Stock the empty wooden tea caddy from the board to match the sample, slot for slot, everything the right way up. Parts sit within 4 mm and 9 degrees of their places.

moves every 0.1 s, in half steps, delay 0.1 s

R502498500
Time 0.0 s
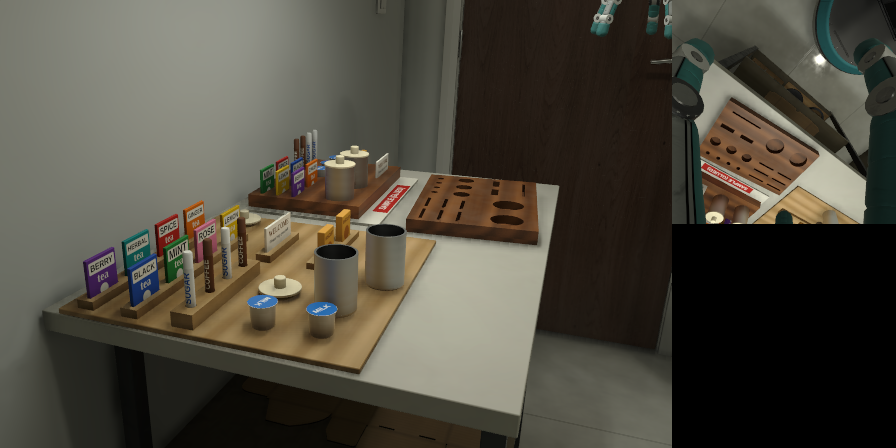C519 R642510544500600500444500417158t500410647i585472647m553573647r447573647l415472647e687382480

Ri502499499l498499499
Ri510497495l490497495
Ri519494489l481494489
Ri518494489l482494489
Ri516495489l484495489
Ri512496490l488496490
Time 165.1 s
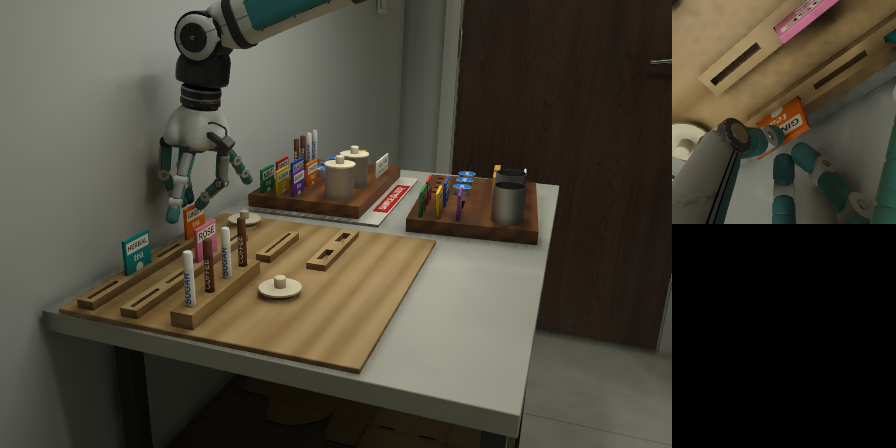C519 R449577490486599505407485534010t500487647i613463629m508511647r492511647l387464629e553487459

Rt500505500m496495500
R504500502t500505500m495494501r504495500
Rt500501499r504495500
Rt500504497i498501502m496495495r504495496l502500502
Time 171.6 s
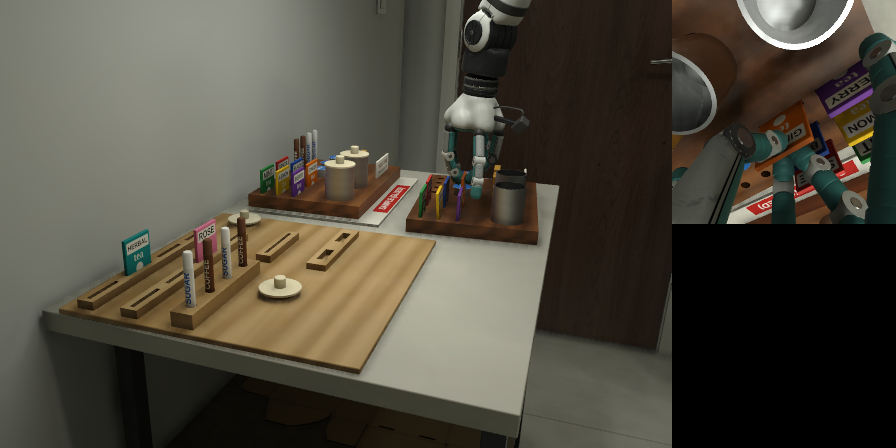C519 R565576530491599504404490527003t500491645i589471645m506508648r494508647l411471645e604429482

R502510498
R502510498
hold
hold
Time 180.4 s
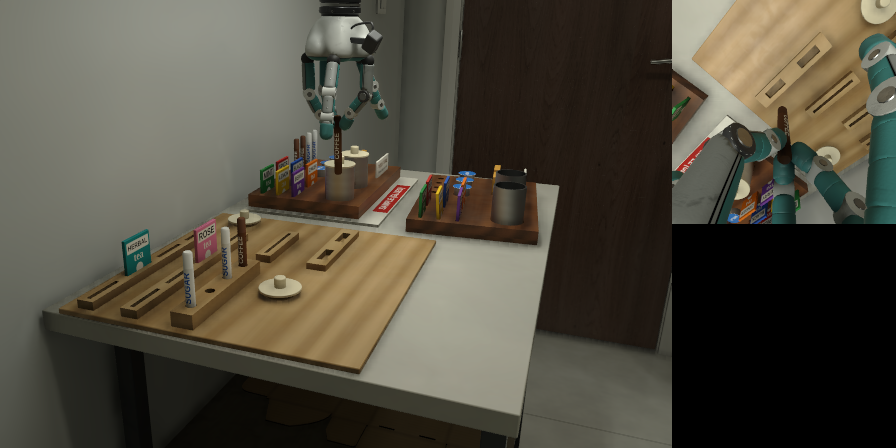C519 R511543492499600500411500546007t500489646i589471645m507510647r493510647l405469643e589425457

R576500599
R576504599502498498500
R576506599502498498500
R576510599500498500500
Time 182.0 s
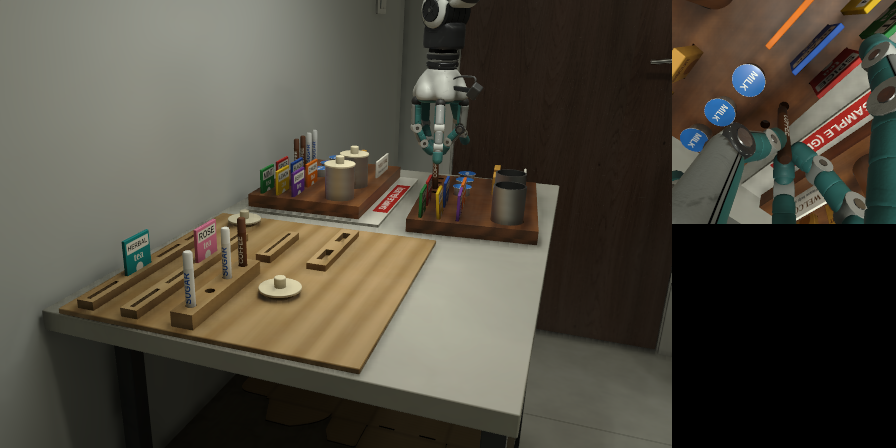C519 R555566552500600500410500543007t500489646i589471645m507510647r493510647l405469643e600437489

hold
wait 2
R500498496t500507496m495493495r505495496
R500498494
hold
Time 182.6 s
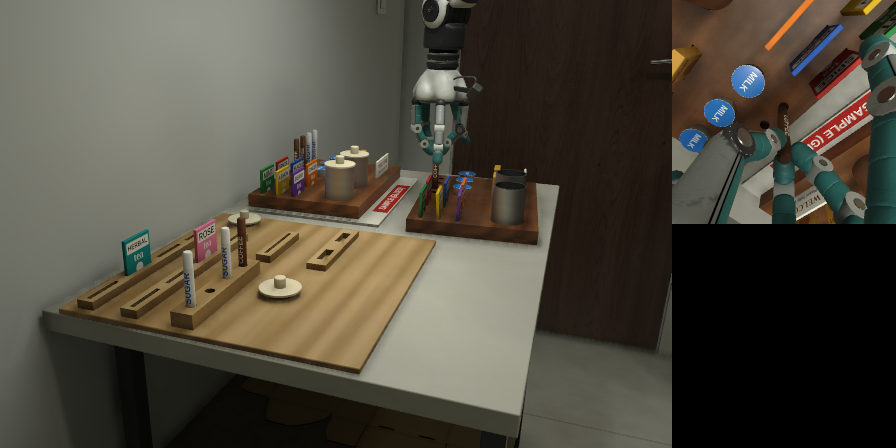C519 R555566551500600500410500543007t500489647i589471645m507510647r493510646l405469643e600437489

hold
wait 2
R504502500498500500500
R504506500
R502508500
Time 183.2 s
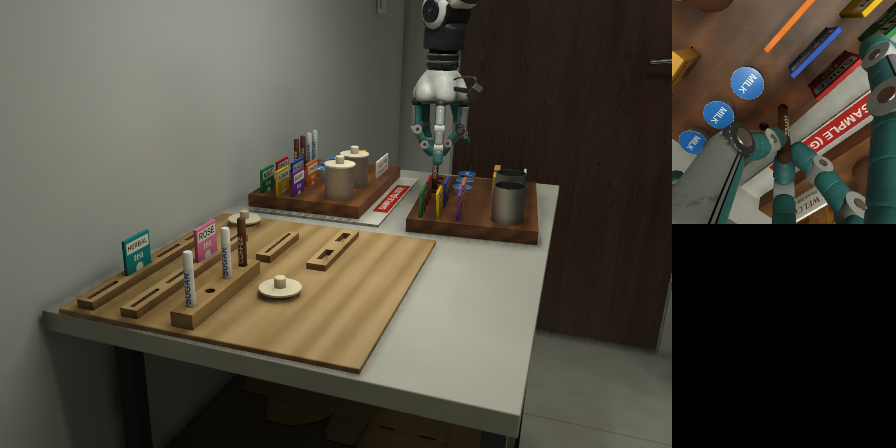C519 R555567551500600499410500543007t500489647i589471645m507510647r493510646l405469643e600437489

R502508500
R502510498
R502510498
R502508498
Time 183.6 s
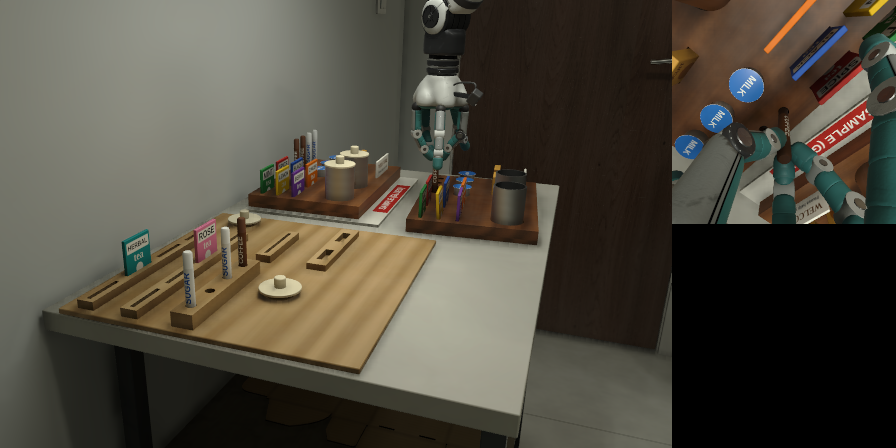C519 R555570551500600499410500543007t500489647i589471645m507510647r493510646l405469643e599439490

R502508498
R502510498
hold
hold
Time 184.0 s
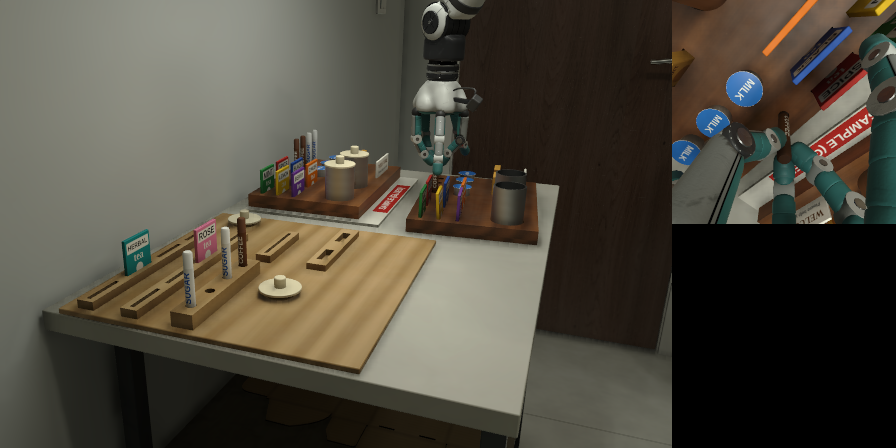C519 R555572551500600499410500543007t500489647i589471645m507510647r493510646l405469643e598440491

hold
R502500500t500506497m496494497r503496498
Rt500502499m499498499r501499499l498499499
Rt500499500m500501500r500501500l499500500
R502498498
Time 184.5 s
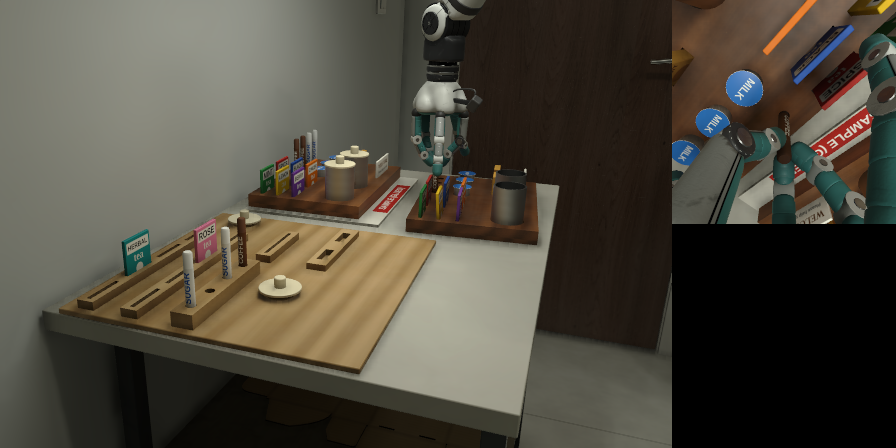C519 R555572551500600499410500543009t500488647i589471645m507510647r492511647l405469643e598440491

Rt500499500m500501500r500501500
Rm501501500r499501500
Rt500497500i504499498m502502500r498502500l496498497
Rt500493499i510497495m504505499r496505499l493497495
Ri514495491r496505500l491497494
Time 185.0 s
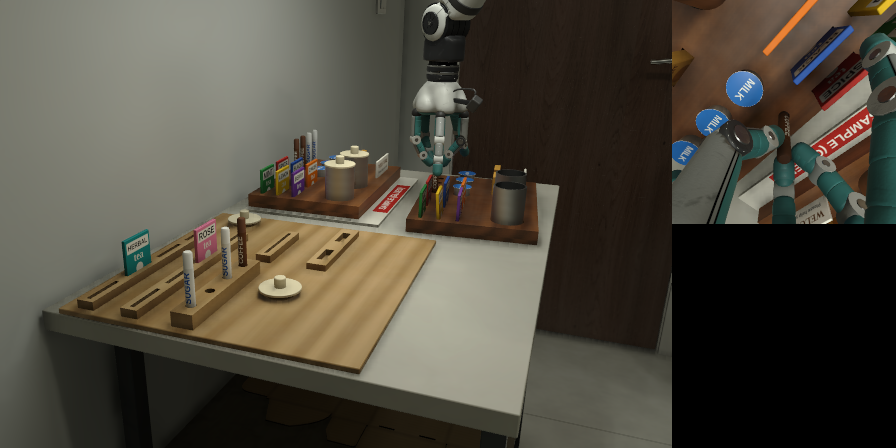C519 R555572551500600499410500543015t500485647i592470644m509512647r491513646l406469644e598440491

R500488498t500499500i517494489m501501500r500501500l487496490
R500468498t500498500i514495489m501502500r499502500l490497492
R493450488t500497500i510497492m502503500r498503500l488496490
R473440466t500496500i506498495r498503500l489496491
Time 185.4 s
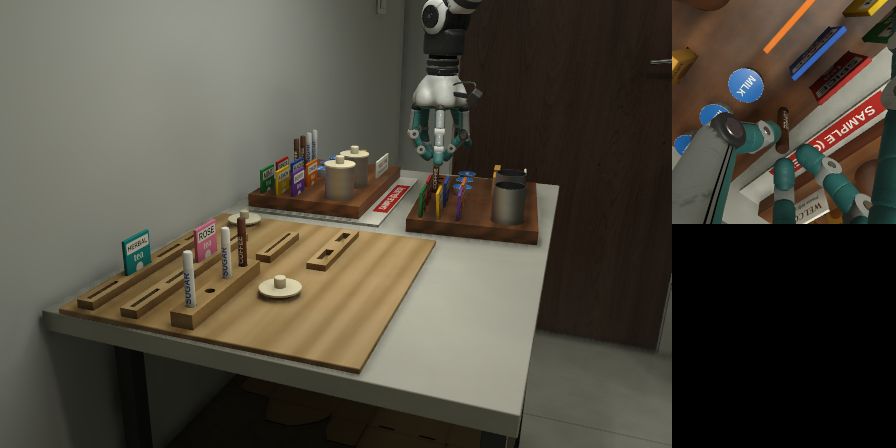C519 R554566550500600499410500543022t500481646i609465632m511515646r489516646l397467638e600436488

R451444439
R436460419498502500500l496499496
R427476409l498499498
R425484407500502500500l499500499
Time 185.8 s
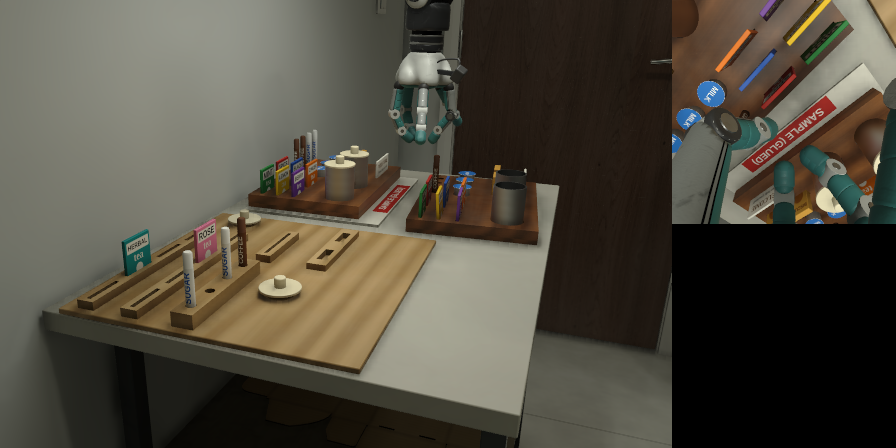C519 R541557534500600499410500544028t500478647i613464629m513518646r487518646l388464630e596431478

R423488405
R423490405
R425494405500502502500
R425496407
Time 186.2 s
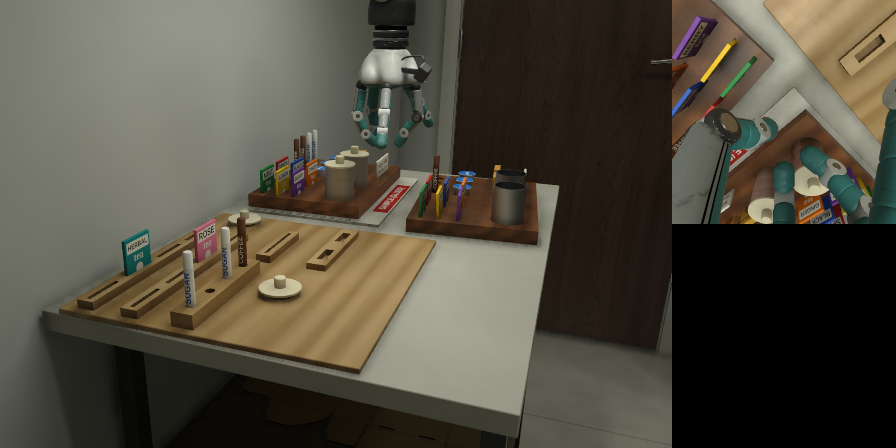C519 R524555513500600500411500545028t500478647i613464629m513518646r487518646l388464629e590429468

R423498407498502500500
R423500405498502500500
R425500405500502500500
R425500407500502500500
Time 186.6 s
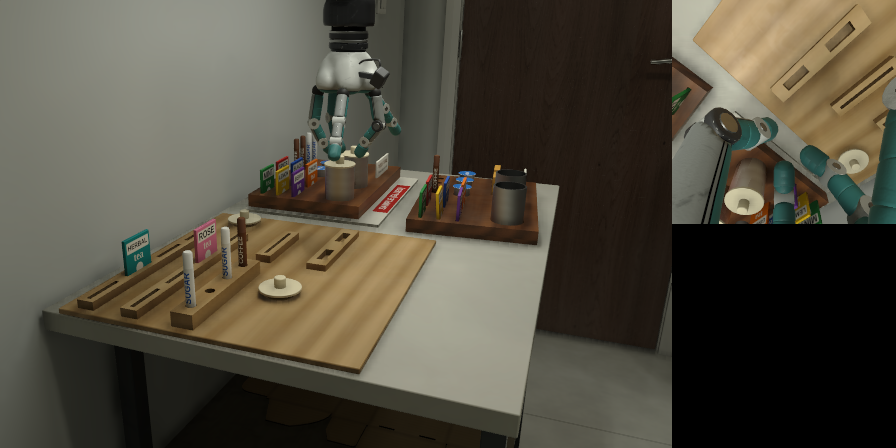C519 R506556493500600500412500547028t500478647i613464629m513518646r487518646l388464629e581432460

R425500407500502502500
R425504407500502502500
R425506407
R425510409498502500500
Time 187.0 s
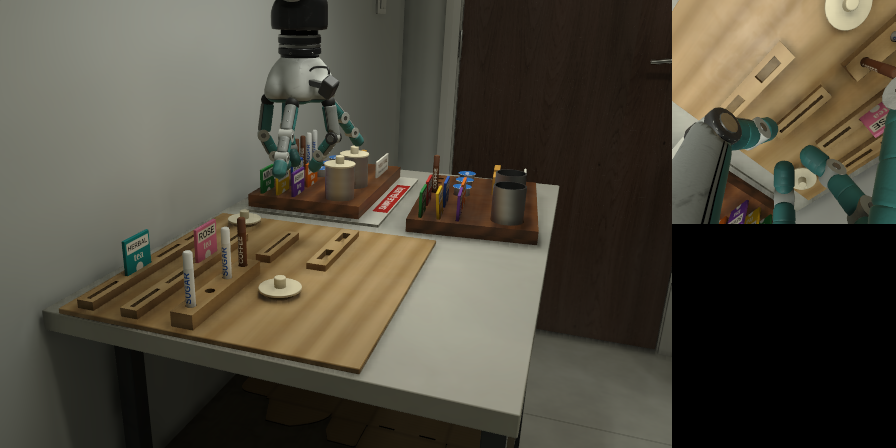C519 R489557472500600500412500548028t500478647i613464629m513518646r487518646l388464629e572439451

R432512417
R440518428
R456522445
R476524468500502502500
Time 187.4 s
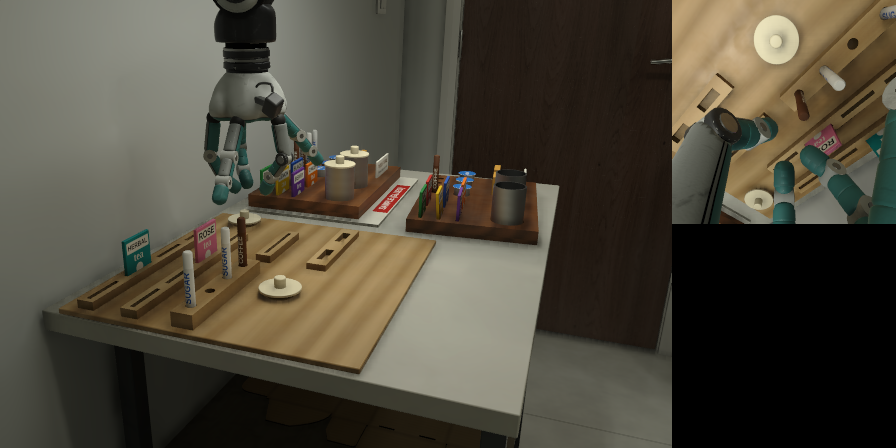C519 R475561455501600500413501549028t500478647i613464629m513518646r487518646l388464629e564449444

R489520487
R498510496
R502502500
hold
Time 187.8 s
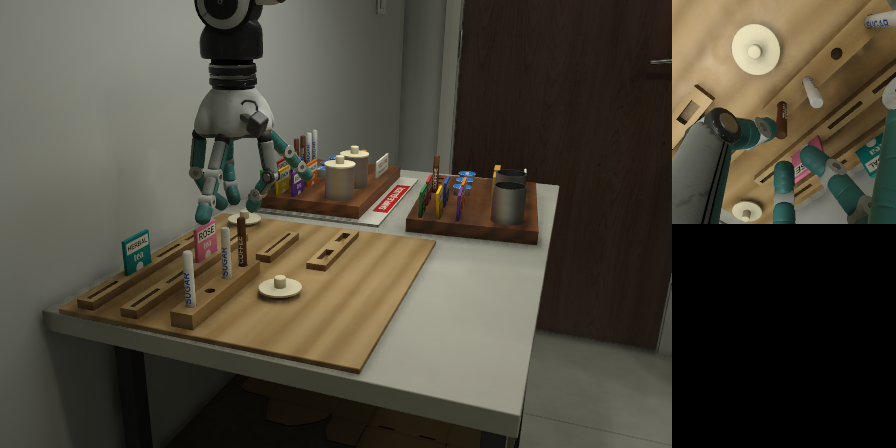C519 R473564453500600500413500549028t500478647i613464629m513518646r487518646l388464629e562451443

hold
hold
hold
R504498504
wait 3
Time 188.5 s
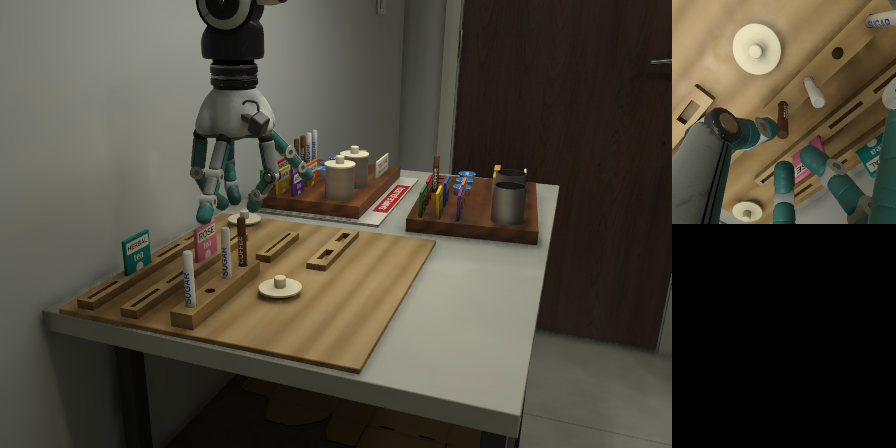C519 R474564454500600500413500549028t500478647i613464629m513518646r487518646l388464629e562451444

R502522502t500503500m499498500r501498500
R502544504t500505500m497496500r502496500
R502540502t500505500
R504520502t500505500m497496500r503496500
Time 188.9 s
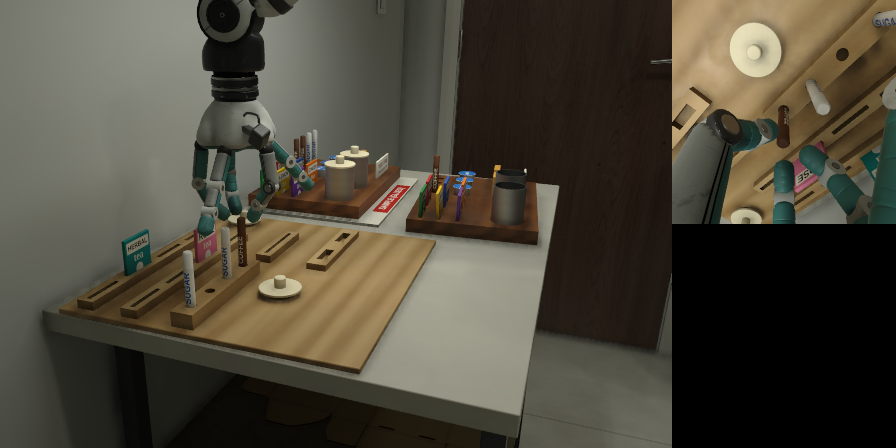C519 R474571454500600500413500549022t500481647i613464629m512516647r488516646l388464629e560455444

R504506500t500505500m497496500r503496500
Rt500505500m497496500
Rt500505500m497496500r503496500
Rt500505500m497496500r503496500
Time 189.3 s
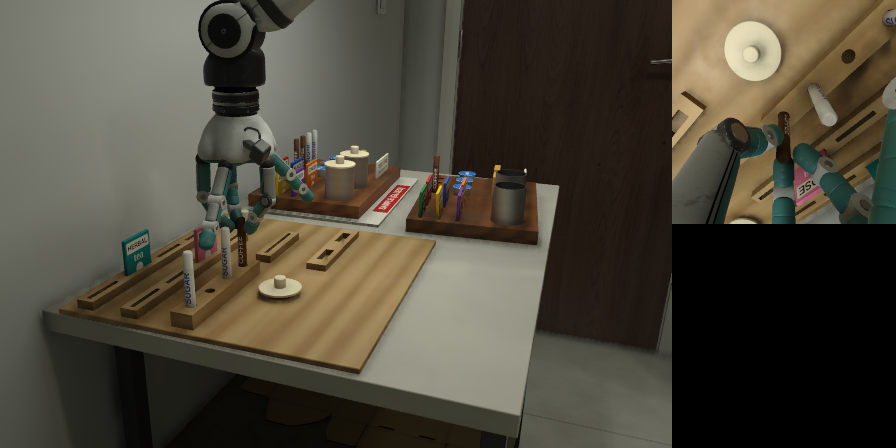C519 R474572454500600500413500549012t500487647i613464629m508512647r491512647l388464629e560455444

Rm497496500r503496500
R502498502t500502498m499498498r501499498
Rt500506496i498500501m497496496r503496496l503501503
Rt500509494i495502505m496494495r504495495l506502505
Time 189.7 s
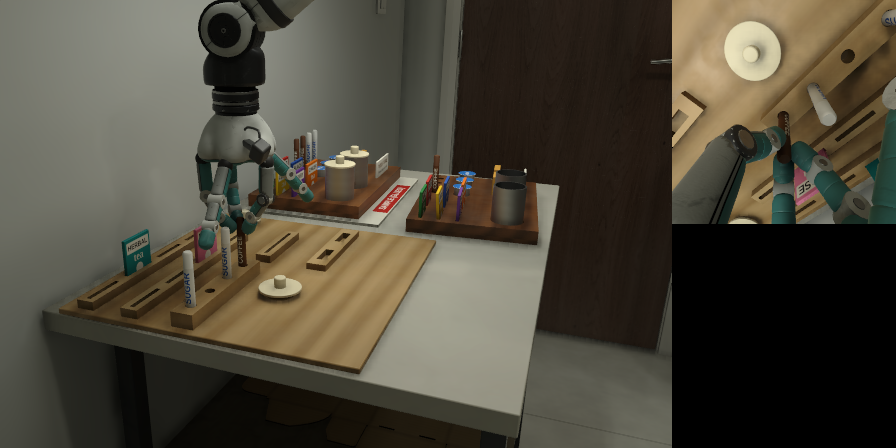C519 R474572454500600500413500549009t500488647i613464629m508510647r492510647l388464629e560455444

Rt500508495i494502505
Ri494502505r504495497l506502505
Rt500507496i494502505l506502505
Ri494502505l506502505
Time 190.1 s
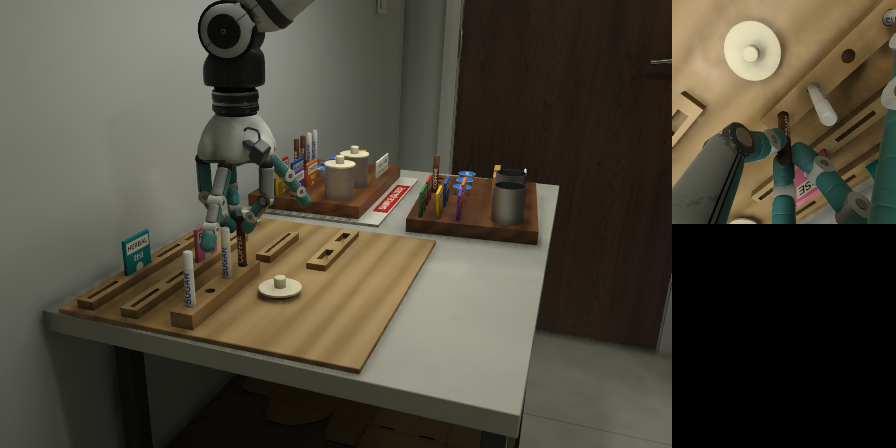C519 R474572454500600500413500549007t500490646i606466635m507510646r492510646l394466635e560455444

R502494502i494502504l506502504
R502474502i494502504l506502504
R504450502l506502504
R506422506i495502503l506502504
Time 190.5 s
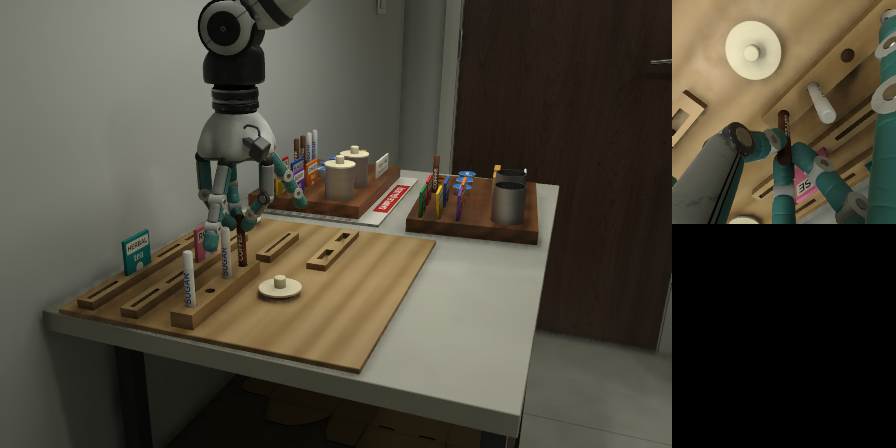C519 R474569454500600500413500549007t500490646i599468640m507510646r492510646l401468640e561452444

R513404513500498500500
R524398530i495501503
R540404549
R557426570i497501501m495495497
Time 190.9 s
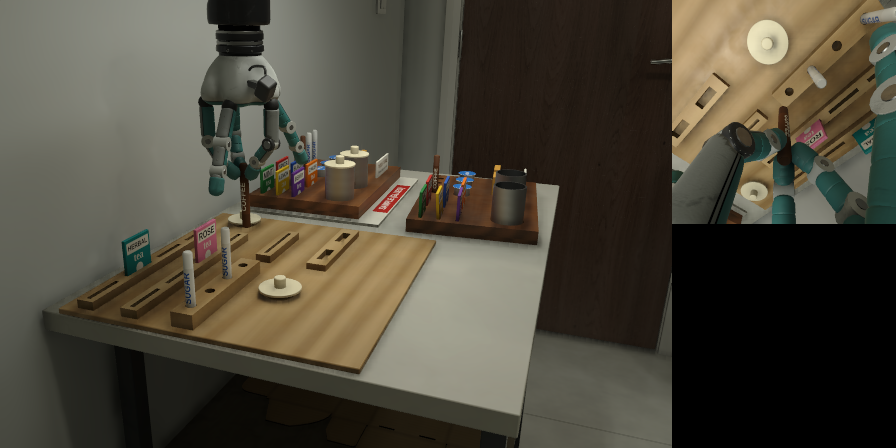C519 R477549459500600500413499549007t500490646i595469643m507510646r492510646l406470643e570440446

R569452585
R575476593500498498500
R575492595i497501501m496494496
R577498595500498500500
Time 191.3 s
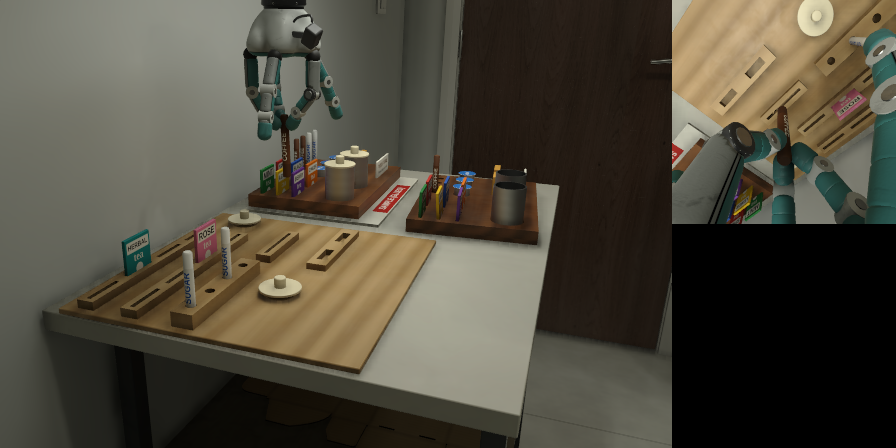C519 R492540477500600500412500548007t500490646i592470644m507510647r492510646l406470644e581431453

R577498595
R577498597500498500500
R577498597
R577498595
